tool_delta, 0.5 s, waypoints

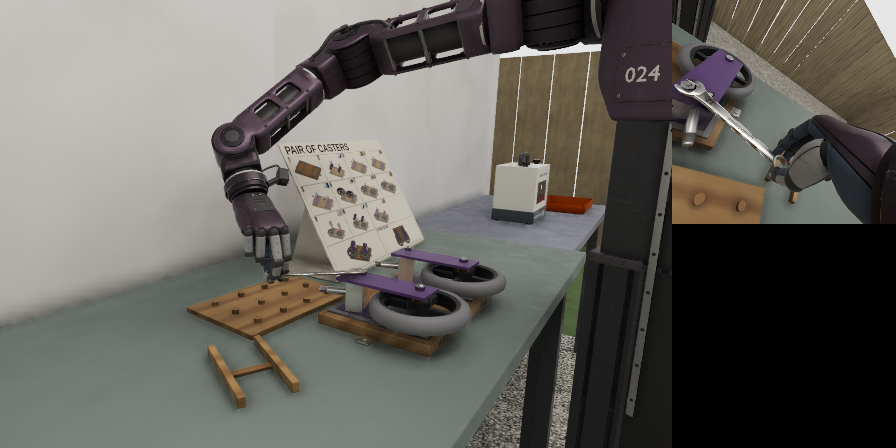R -91 210 645, 1 100 -3, 53 -3 -84, 12, tips 14 26 104, 20 51 105, 5 51 105, -8 36 47, -18 36 43. Base. Camera 307, 0 21 98, 100 -1 0

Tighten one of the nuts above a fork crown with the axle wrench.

R508462498500499530488t500517494i498491497m500492497r500499500l500500500 B500500500
